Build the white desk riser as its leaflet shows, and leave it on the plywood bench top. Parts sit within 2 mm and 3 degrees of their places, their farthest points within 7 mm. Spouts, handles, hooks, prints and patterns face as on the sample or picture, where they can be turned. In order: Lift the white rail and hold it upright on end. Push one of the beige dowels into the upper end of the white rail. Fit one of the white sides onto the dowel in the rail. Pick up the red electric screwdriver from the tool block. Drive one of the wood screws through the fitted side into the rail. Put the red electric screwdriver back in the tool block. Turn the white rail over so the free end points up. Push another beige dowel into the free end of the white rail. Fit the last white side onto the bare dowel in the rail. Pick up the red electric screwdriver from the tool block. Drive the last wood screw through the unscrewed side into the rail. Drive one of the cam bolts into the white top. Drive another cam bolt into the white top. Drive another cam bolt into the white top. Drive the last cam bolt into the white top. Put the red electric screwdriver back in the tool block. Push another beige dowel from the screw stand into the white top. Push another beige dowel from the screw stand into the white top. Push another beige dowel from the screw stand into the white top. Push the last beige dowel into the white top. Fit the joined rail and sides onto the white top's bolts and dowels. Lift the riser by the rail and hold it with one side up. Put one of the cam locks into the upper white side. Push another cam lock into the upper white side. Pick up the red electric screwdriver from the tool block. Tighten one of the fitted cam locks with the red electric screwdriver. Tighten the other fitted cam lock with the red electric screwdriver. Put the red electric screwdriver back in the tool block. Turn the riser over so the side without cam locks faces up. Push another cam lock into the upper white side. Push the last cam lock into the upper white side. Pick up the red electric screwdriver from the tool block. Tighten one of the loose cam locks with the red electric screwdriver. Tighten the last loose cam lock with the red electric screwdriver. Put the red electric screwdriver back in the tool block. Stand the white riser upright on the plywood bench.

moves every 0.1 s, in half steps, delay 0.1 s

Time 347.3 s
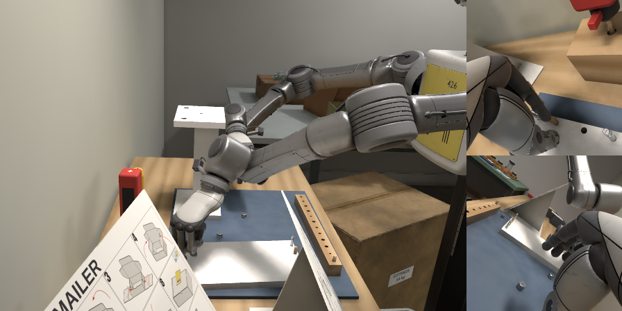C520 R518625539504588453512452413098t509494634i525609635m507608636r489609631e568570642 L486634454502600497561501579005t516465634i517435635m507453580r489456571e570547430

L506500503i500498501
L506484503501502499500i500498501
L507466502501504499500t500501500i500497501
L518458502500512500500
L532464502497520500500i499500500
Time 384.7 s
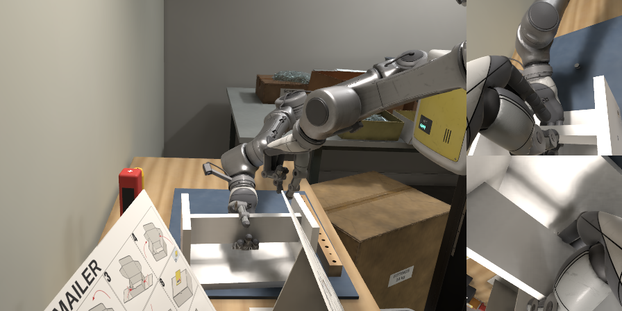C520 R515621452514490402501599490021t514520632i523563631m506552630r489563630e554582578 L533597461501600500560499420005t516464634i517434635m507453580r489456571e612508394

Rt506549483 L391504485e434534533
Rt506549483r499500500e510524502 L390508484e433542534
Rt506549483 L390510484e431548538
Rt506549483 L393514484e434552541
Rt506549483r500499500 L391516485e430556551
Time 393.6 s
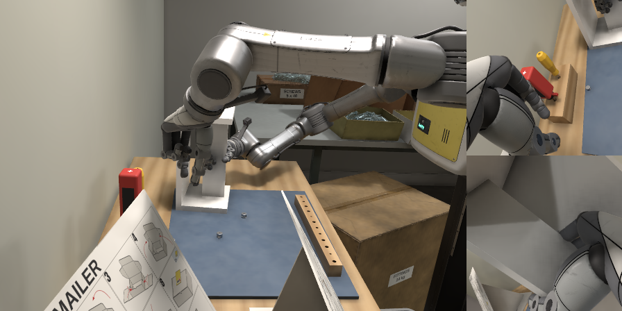C520 R496609535509501400400497491020t515525631i523567631m506555631r489565631e586604640 L487578432500600499560499420011t515469634i516430636m507453580r489456571e587522409

Rt499542485r500497499 L489556552496516507500
Rt499542484 L485574568494520508500
Rt499542484m499494498 L483580572496520510500e464546532
Rt499542485r500495499 L483582572496522510500e465544539
Rt499542485m499493497 L484582573496522510500e462550542
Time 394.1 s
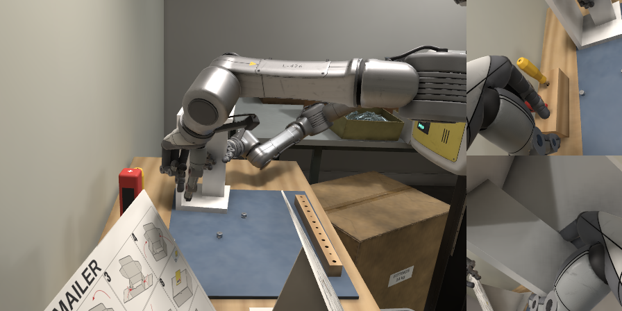C520 R496609535509501400400497491020t515525631i524567631m506555631r489565631e586604640 L483595447493600496547500412012t515469634i516430636m507453580r489456571e580532415

Rt499542485m500492497 L483582575496522510500e464556546
Rt499542484r500497499 L483584572497522511500e462560550
Rt499542485 L483582572497522511500
Rt499542484 L483582572494522511500
Rt499542484r500496499 L483580572494520511500
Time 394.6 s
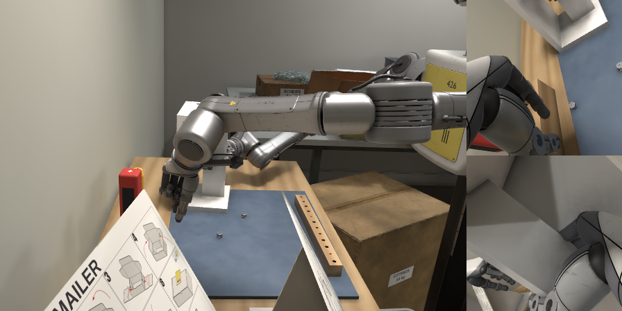C520 R496609535509501400400497491020t515525631i523567631m506555631r489565630e586604640 L478615464485599495530500405012t515469634i516430636m507453580r489456571e573543424

Rt499542484 L485578570496520510500
Rt499542485 L486566558497518508500
Rt499542485 L492546541497512506500
Rt499542484 L497524523499506504500e492520538
Rt499542484m499492496
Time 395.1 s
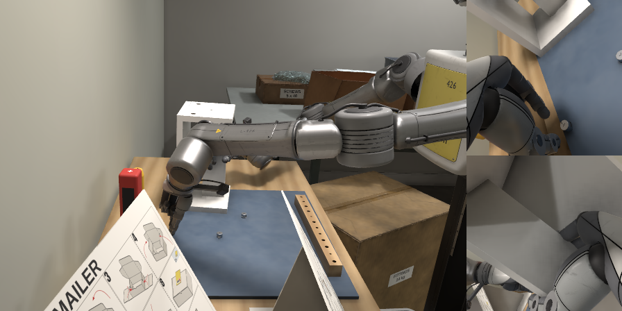C520 R496609535509501400400497491020t515525631i523567631m506556631r489565630e586604640 L473634481477597494514498401012t515469634i516430636m507453580r489456571e566558440

Rt499542485
Rt499542485
Rt499542485
Rt499542485m500492497
Rt499542484
Rt499542484
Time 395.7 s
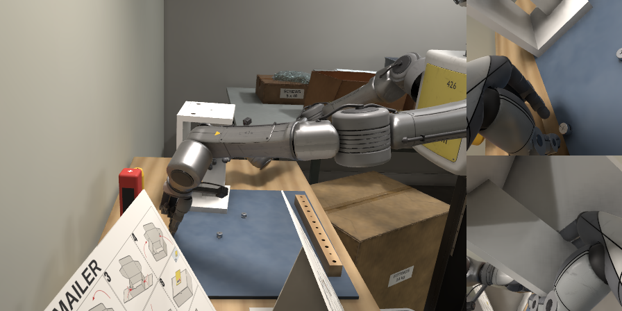C520 R496609535509501400400497491020t515525631i523567631m505555631r489565630e586604640 L473635481476597495513498401012t515469634i516430636m507453580r489456571e566558441

Rt499542484 L501498499
Rt498542485
Rt498542485
Rt498542484
Rt498542484 L504498499
Rt498542484 L504506499499500501500
Rt498542485 L507516499
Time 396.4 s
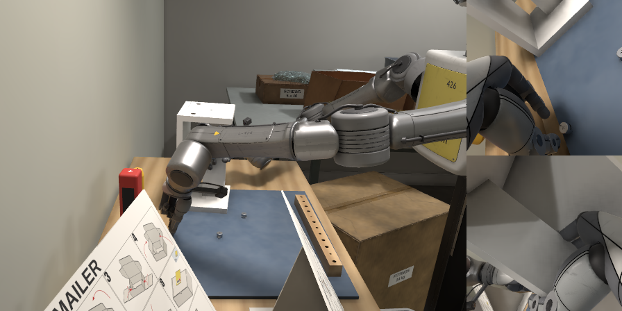C520 R496609535509501400400497491020t515525631i523567631m505555631r489565630e586604640 L473635481476597495513498401012t515469634i516430636m507453580r489456571e566558441

Rt498542485 L507524499
Rt498542484 L504524499
Rt498542484 L503518500
Rt498542484 L504512501
Rt498542485
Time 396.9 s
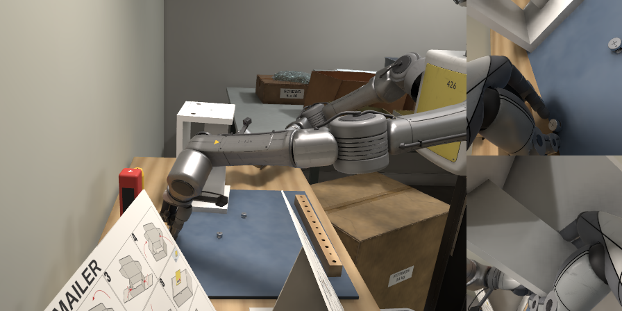C520 R496609535509501400400497491020t515525631i523567631m505555631r489565630e586604640 L473641481476597494513497401012t515469634i516430636m507453580r489456571e566562443

Rt498542485m500491496 L504500499
Rt498542484 Lt500498500i500503500
Rt498542484 Lt501495500i501506500
Rt498542484m500492496 Li501507500
Rt498542485 Lt501495500i501507500
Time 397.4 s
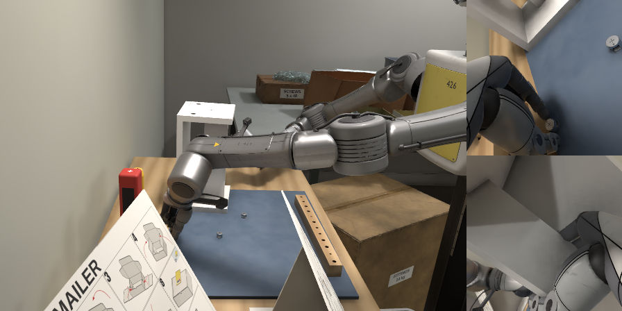C520 R496609535509501400400497491020t515525631i523567631m505555631r489565630e586604640 L473642481476597494513497401006t516466634i517434636m507453580r489456571e566562443

Rt498542484 Lt501496500i501506500
Rt498542484 Lt500499500i500503499
Rt498542484 Lt500495498i500506497m500500499r500500499
Rt498542484 Lt501493498i501508497m500500496r500500497
Rt498542484 Lt501491498
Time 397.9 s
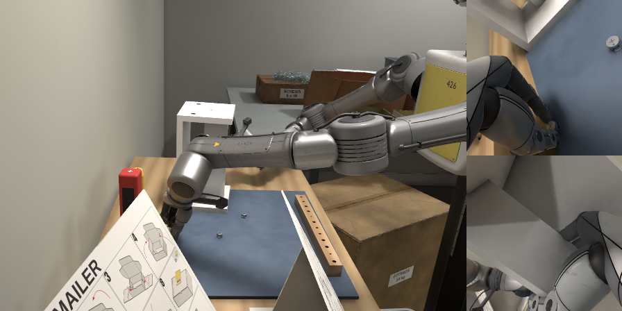C520 R496609535509501400400497491020t515525631i523567631m505554630r489565630e586604640 L473641481476597494513497401003t516465634i517439635m507453579r489456570e566562443

Rt497542484 Lt501491498m500500496r500500497
Rt497542484 Lt501492498m500500497r500500497
Rt497542484m500493497 Lt501493498m500500497r500500497
Rt497542484 Lt501492498m500500497r500499497
Rt497542484
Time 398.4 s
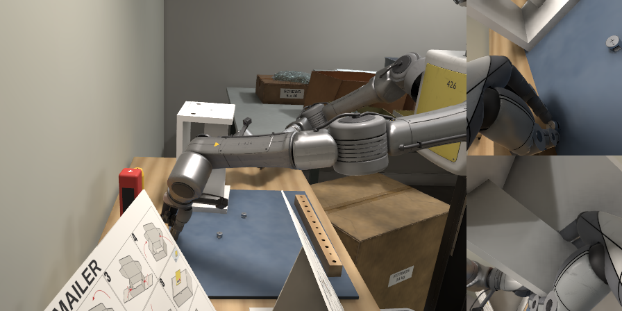C520 R496609535509501400400497491020t515525631i523567631m505554630r489565630e586604640 L473641481476597494513497401002t516464634i517439636m507453573r489456565e566562443

Rt497542484 L503492500t501492498m500500497r500499498
Rt497542484 L504482501
Rt497542484 L504464501500498500500
Rt497542484 L506448503499496501500e499464484
Rt497542484 L505428511499490501500e502442479
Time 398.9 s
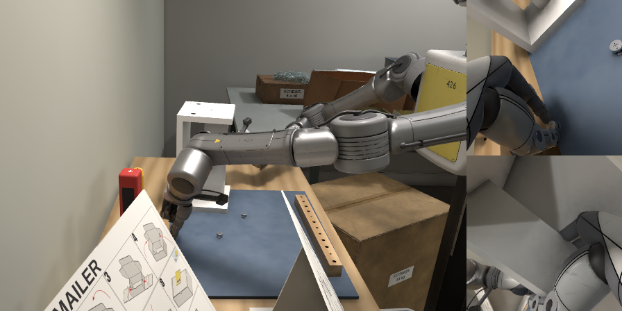C520 R496609535509501400400497491020t515525631i523567631m505554630r489565630e586605640 L473638481476597494513497401002t516464634i517439636m507453570r489455563e567560441

Rt497542484 L507414521500482500500e503426477
Rt497542484e497502494 L508402528501478499500e503418486
Rt497542485 L508398531501474499500e504412496
Rt497542485m501493498 L506394533501472501500e504406504
Rt497542484 L508398534500472500500e507408516
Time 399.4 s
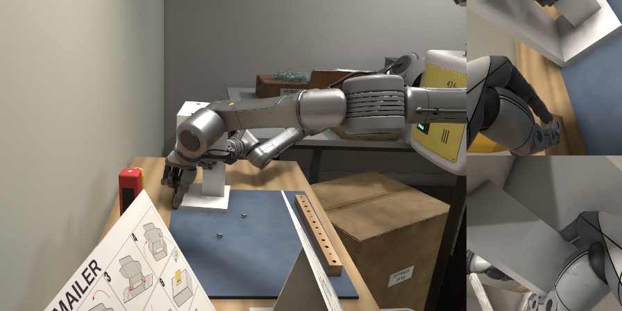C520 R496609535509501400400497491020t515525631i523567631m505554630r489565630e586604640 L474614487478597489532497405002t516464634i517439636m507453570r489455563e568534435

Rt497542484m500493498 L506396533500472500500e508408526
Rt497542484m499494498 L508396534500472500500e511412531
Rt497542484 L508396534500472500500e513416537
Rt496542484m500492496 L506396533500472500500e515420541
Rt496542485m500491496 L506396533500472500500e516424546
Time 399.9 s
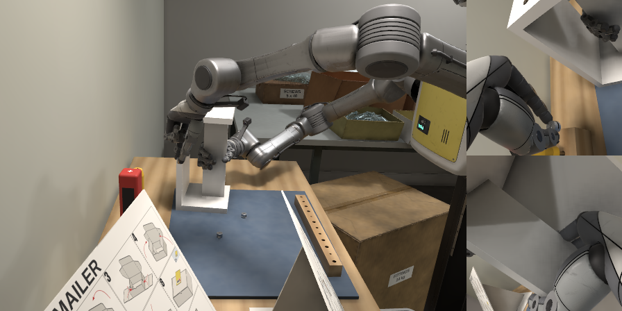C520 R496609535509501400400497491020t515525631i523567631m506556631r489565630e586604640 L476587496481597484554497416002t516464634i517439636m507453570r489455563e572509443

Rt496542484m500492496 L508400534500472500500e517430550
Rt496542484m500493497 L509408541500472500500e516440557
Rt496542484 L508422551500472500500e514450567
Rt496542484 L510450571500472500500e510460585
Rt496542485 L514474587500474500500e504472596
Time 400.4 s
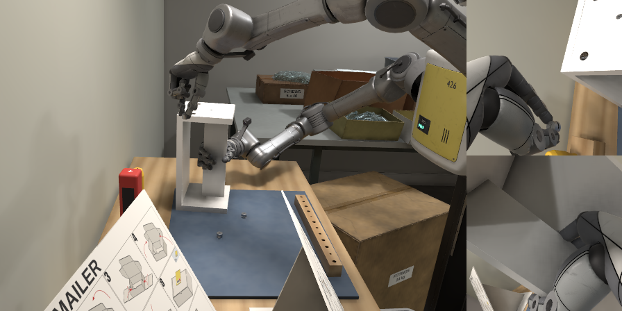C520 R496609535509500400400497491020t515525631i523567631m506555631r489565630e586604640 L477564507485597480574497433002t516464634i517439636m507453570r489455563e577492458

Rt496542484 L515492596500474500500
Rt496542484 L514500595500474503500
Rt496542484 L511510575500480503500
Rt496542484 L510518551500486500500
Rt496542484 L505520523e496514537
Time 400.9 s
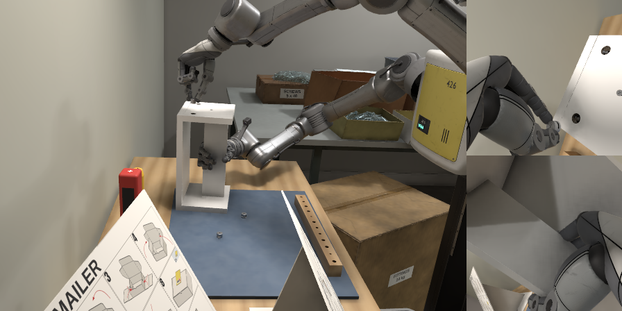C520 R496609535509500400400497491020t515525631i523567631m506555631r489565630e586604640 L480564529490597477586497450002t516464634i517439636m507453570r489455563e578490480

Rt496542484 L504516504501498501500e495510518
Rt496542484 L503508497
Rt496542484
Rt496542484
Rt496542484
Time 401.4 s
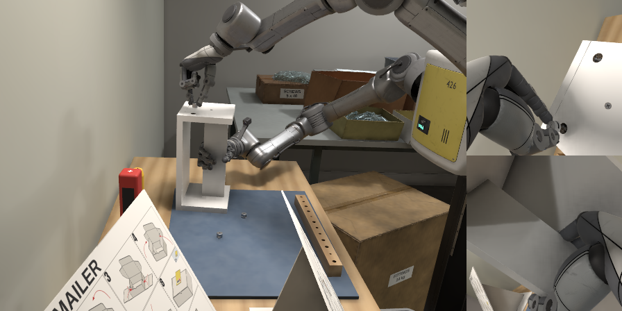C520 R496609535509501400400497491020t515525631i523567631m506555631r489565630e586604640 L481567531490597478587498451002t516464634i517439636m507453570r489455563e578490482

Rt496542484
Rt496542484
Rt496542484
Rt496542484 L504500496
Rt496542484
Rt496542484 L503498497
Rt496542484
Rt496542484
Rt496542484 L501502499
Rt496542484 L501506499499500499500
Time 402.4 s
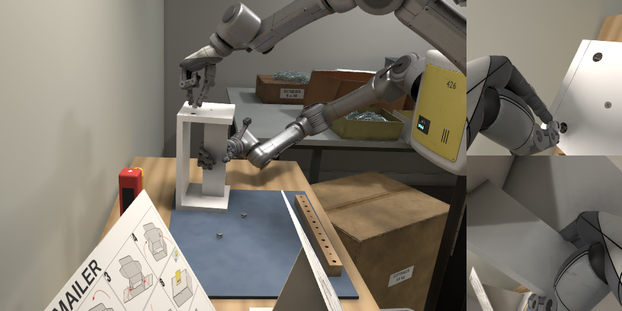C520 R496609535509501400400497491020t515525631i523567631m506555631r489565630e586604640 L481567531490597478587498451002t516464634i517439636m507453570r489455563e578490482

Rt496542484 L499510499499500496500
Rt496542484 L496516499499500493500t501491497i501506498m500499499r500499499
Rt496542484 L496516499499500493500
Rt496542484 L497514500
Rt496542484 L500508500
